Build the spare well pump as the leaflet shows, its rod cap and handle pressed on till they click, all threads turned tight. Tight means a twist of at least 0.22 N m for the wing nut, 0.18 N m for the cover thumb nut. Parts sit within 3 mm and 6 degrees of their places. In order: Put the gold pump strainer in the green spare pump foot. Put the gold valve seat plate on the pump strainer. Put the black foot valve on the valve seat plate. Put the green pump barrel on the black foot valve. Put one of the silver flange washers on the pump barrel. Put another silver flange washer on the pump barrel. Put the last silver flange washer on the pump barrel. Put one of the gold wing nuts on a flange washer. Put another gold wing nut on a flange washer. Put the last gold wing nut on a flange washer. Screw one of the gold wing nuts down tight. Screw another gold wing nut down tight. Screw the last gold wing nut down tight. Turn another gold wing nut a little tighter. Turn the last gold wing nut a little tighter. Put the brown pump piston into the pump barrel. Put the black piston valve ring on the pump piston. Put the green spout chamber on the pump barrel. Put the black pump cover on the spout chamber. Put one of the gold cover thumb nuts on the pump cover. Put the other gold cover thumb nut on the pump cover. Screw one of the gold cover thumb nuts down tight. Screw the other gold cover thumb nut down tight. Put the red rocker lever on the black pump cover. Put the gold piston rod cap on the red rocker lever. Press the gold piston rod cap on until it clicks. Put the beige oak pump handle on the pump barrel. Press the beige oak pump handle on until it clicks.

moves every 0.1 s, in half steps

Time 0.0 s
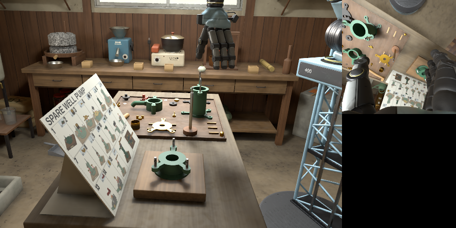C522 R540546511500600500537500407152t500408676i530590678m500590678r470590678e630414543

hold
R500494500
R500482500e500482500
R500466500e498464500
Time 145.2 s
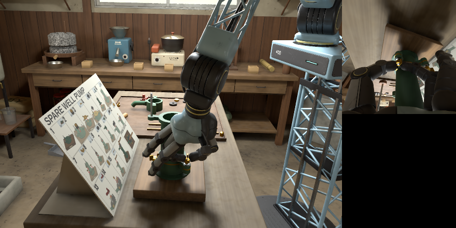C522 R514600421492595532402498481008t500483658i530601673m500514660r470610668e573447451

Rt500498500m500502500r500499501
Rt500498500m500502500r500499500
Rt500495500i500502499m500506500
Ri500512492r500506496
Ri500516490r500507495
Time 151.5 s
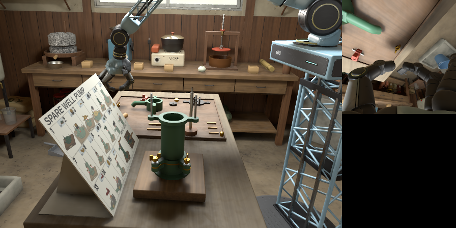C522 R437605586486597519410496456016t500479658i530625657m500519660r470622659e532458555

R502576500500498502500
R502544498
R500520496
R500504498
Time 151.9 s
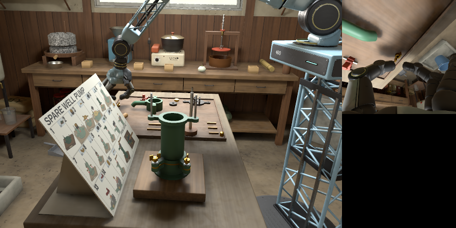C522 R437613585485597519411495455016t500479658i530625657m500519660r470622659e528466555

hold
hold
R502518500
R502536500500498500500
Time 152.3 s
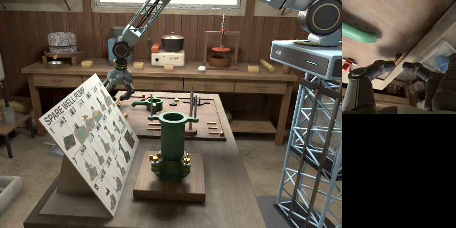C522 R438616585485597519411495455016t500479658i530625657m500519660r470622659e528467555

R500540500
R500530498
R502516498
hold
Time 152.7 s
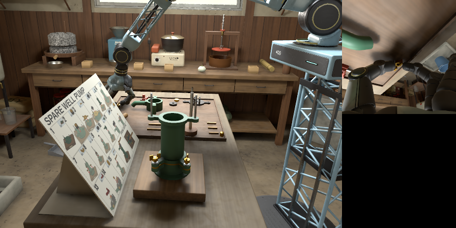C522 R438621585484597519411495454016t500479658i530625657m500518659r470622659e527471555

hold
Rm500501501
R500502500t500502500m500500501r500502498
Rt500505500m500496501
Rt500505500
Rt500504500m500496501
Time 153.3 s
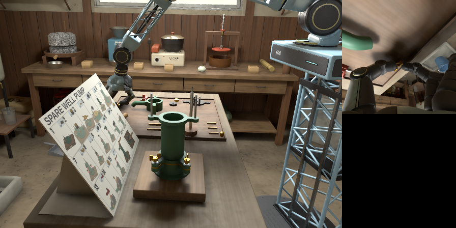C522 R438621585484597519411495454009t500483658i530625657m500515659r470622660e527471555

Rt500499500m500501501
Rt500500499i500498502m500498499r500502498
Rt500502498i500494505m500496498r500499500
R502494500i500493506r500497502
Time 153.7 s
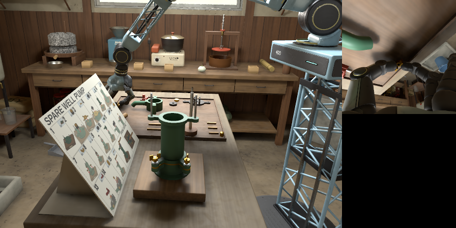C522 R438621585484597519411495454008t500483658i530623658m500514659r470620661e526471555

R500484500i500492506r500498502
R500474500t500503499i500492506m500496499r500499500
R500470500i500492506m500495498r500499500
R500466500t500504498i500492505m500494497r500498501
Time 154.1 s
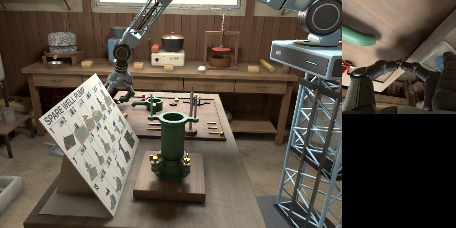C522 R438618585485597519411495454008t500483658i530614665m500514660r470613667e528468555

R500470500t500505498i500492505m500493497r500499500e509480511
R500480500i500492505m500493496r500501499e505488509
Ri500492505r500502499
Ri500492504m500492496
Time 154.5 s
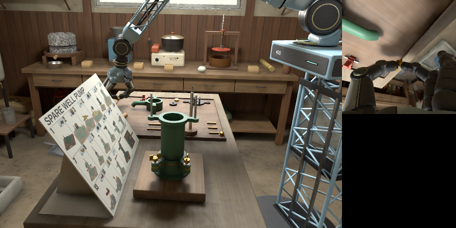C522 R438612586485597519411495454007t500483658i530603672m500514660r470605672e529465556

Rt500505497i500494503r500503498
R500500500i500495502
hold
R500484500500496500500
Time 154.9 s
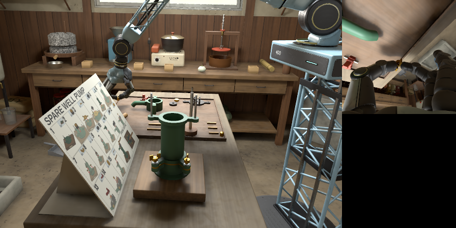C522 R438612585485597519411495454007t500483658i530596676m500514660r470606672e529465556

R500456500500492500500
R505426493500484500500
R510404481502474500500
R522402462502466500500
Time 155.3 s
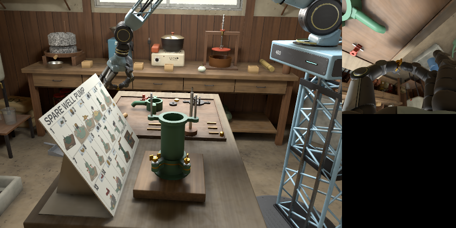C522 R439596582481597518420495441007t500483658i530596676m500514660r470606672e535453557

R535412438500460500500
R548436417500458500500
R556462402502454500500
R561484394502450500500
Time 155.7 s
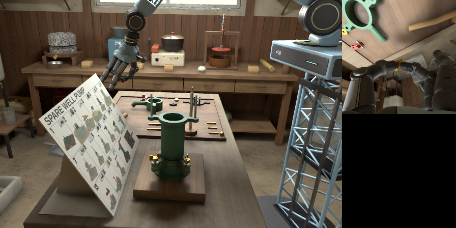C522 R450584563475596512444496417007t500483658i530596676m500514660r470606672e545435554

R561496392500448500500
R561500394500446500500
R561500394500444500500
R561498394500444500500
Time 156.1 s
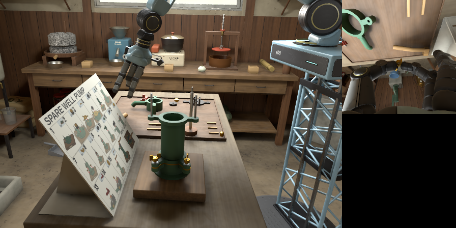C522 R463583540472596502483497402007t500483658i530596676m500514660r470606672e552427551

R561498394500444500500
R561498394500442502500
R561500394500442502500
R559500394498444502500
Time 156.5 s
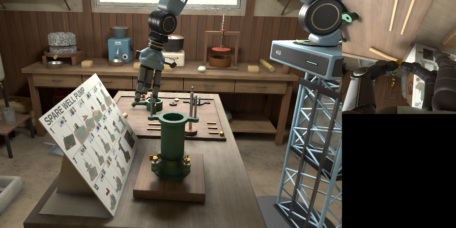C522 R475583519472596492521498402007t500483658i530596676m500514660r470606672e555422549

R558498396498444500500
R558498396498444500500
R559500394498446502500
R559500394498448502500
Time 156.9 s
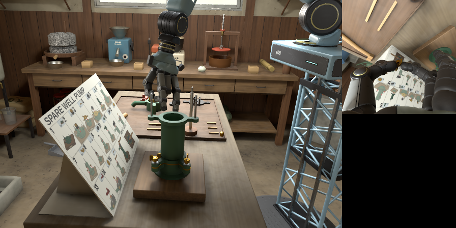C522 R489583493477595479563498422007t500483658i530596676m500514660r470605672e555422550

R559500392498452502500
R559500394498454500500
R559504392498456500500
R551520403498462500500
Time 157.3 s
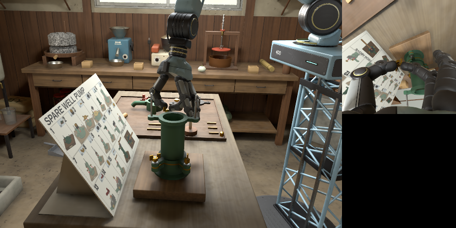C522 R502583469485595472586499448007t500483658i530596676m500514660r470606672e552425546

R540544418498466500500
R523556436498476500500
R507554455498488500500
R502538468
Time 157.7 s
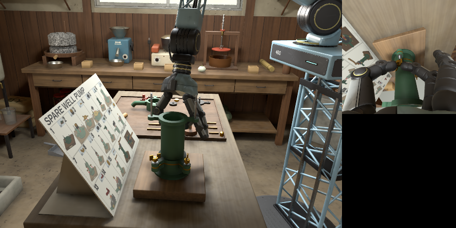C522 R506593457489595470592498462007t500483658i530596676m500514660r470605672e544434537

R500520484
R500506496
R500500500
R500500500
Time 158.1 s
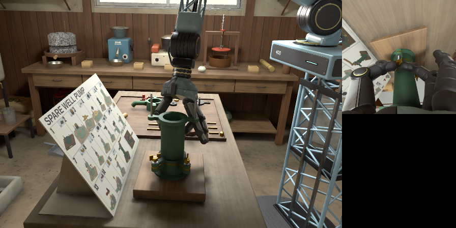C522 R506596455489595470592498462007t500483658i530596676m500514660r470605672e543435533

hold
hold
hold
R500504500
R502508500
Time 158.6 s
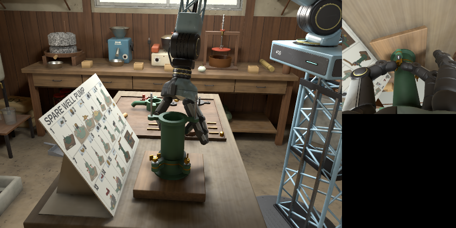C522 R506597455489595470592498462007t500483658i530596676m500514660r470605672e543436533

R502508498
R500506496
R498506496
R498506496
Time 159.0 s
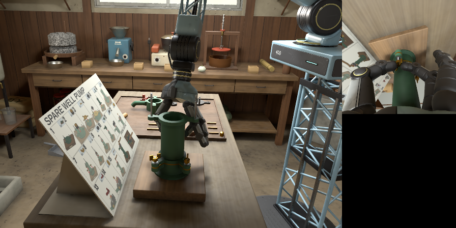C522 R506599454489595470592498462007t500483658i530596676m500514660r470605672e542436531

R500506498
R500508500
R500510500
R500508500
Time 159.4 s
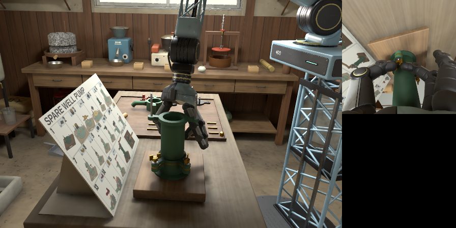C522 R506600454489595470592498462007t500483658i530596676m500514660r470605672e542437530

R500504500
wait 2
Rt500504498i500499501m500494497r500502499
Rt500501499i500499500m500498499r500501500
Rt500499500i500500499m500501500
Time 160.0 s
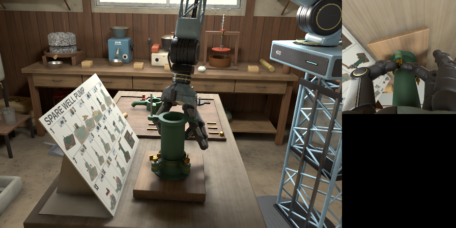C522 R506601454489595470592498462007t500483658i530595676m500513660r470606671e541438529

Ri500501500
Rt500499500i500501500m500502500
Rt500498500m500502500
Rt500496500i500510495m500504500r500507495
Rt500495500i500519489m500505500r500512492
Ri500519488r500509494
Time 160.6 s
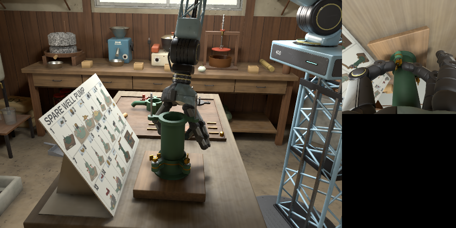C522 R506601454489595470592498462014t500480658i530602673m500517660r470607671e541438529

Ri500516489m500503500r500513490
Ri500511491
Ri500507494
Ri500504496r500505495
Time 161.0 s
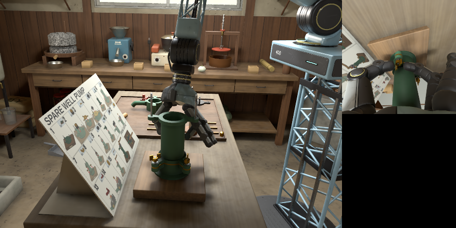C522 R506601454489595470592498462020t500477658i530622659m500521660r470621660e541438529

R501490506
R503480512r500504497
R502472518r500503497
R502468520i500501500r500504496
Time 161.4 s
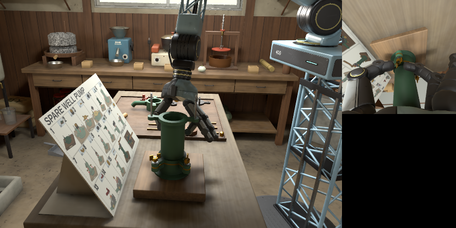C522 R506597456489595470592499462021t500477658i530624657m500521660r470623659e543435533

R501462522r500502498
R501458524
R500472516
R501492506
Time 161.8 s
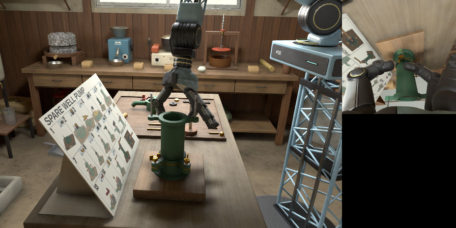C522 R506589461489595470592499462021t500477658i530625657m500521660r470625657e546431542

hold
hold
hold
Rt500493508m500508508
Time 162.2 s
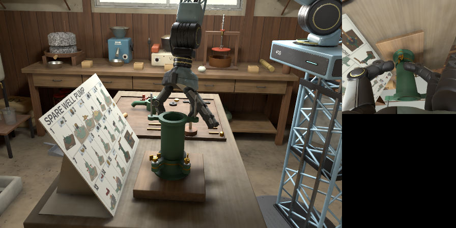C522 R507589461489595470592498462021t500477658i530625657m500521660r470625657e546431542

Rt500474518m500529518
Rt500448520m500547519
Rt500445511m500553510
Rt500456500m500536501
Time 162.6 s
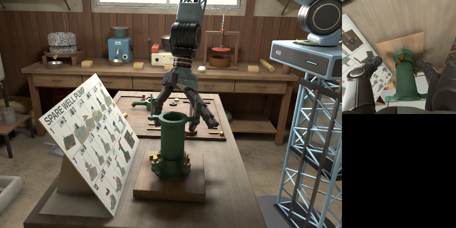C522 R506589461489595470592498462112t500432681i530625657m500568681r470625657e546431542

Rm500523497
Rt500489496
Rt500495498
hold
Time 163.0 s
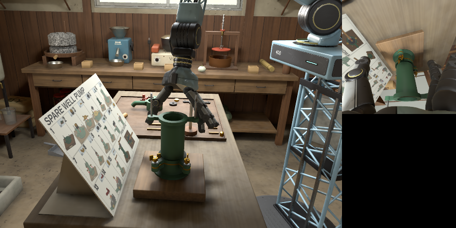C522 R506589461489595470592498462152t500409676i530625657m500591678r470625657e546431542

R508504499506498505500e507488471
R516508500511494509500
R520508498513494510500
R520506498513494510500e529470419
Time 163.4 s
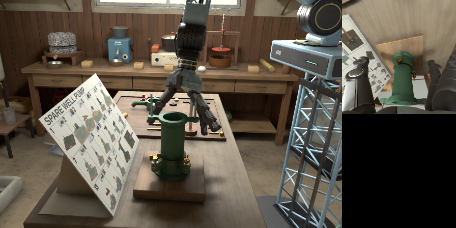C522 R509591461486595474593504464152t500407676i530625657m500591678r470625657e550427531

R518506502513494510500e532474417
R518508502513494510500e534476411
R520508498515494510500e537480408
R518508498515494512500e539484408
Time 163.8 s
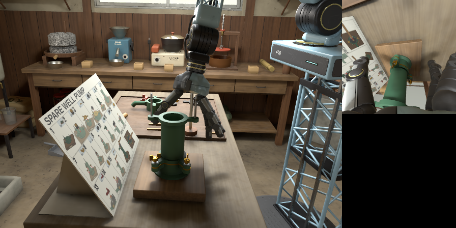C522 R513593461480596483594515470152t500407676i530625657m500591678r470625657e557422513

R514506500513494512500e538488418
R516506502511494509500e525496442
R514508500511494509500e512502467
R512508499511494511500e502506482
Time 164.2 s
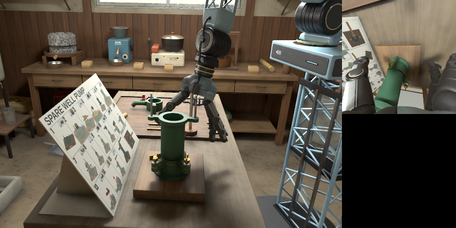C522 R516594461473596490594524477152t500407676i530625657m500591678r470625657e562421500

R514508500511494511500e498508486
R514508500511494511500e498508486
R514508500511496511500e498510484
R514508500511496509500e498510480
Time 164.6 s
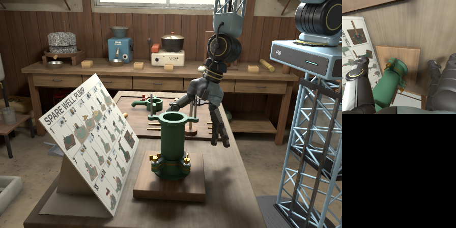C522 R519596461465594496592534483152t500407676i530625657m500591678r470625657e561422497

R519514494513494512500e495518471
R526530485514492516500
R526536481513492514500
R516524486507496509500
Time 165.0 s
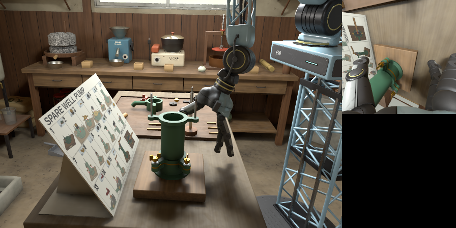C522 R523601458456590503590544492152t500407676i530625657m500591678r470625657e559429489

R506508497
R502502500
hold
hold
